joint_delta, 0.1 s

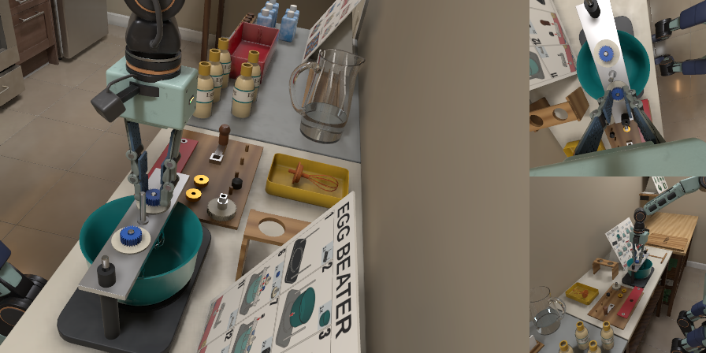R joints 30 28 41 104 -22 56 -69, 501 20 976, 0 0 -100, -100 2 0, 24. Torso joints 341. Base. Camera 672 -449 1380, -3 81 -59, 98 15 15

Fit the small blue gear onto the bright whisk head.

R496506496503495492504478 B500500500
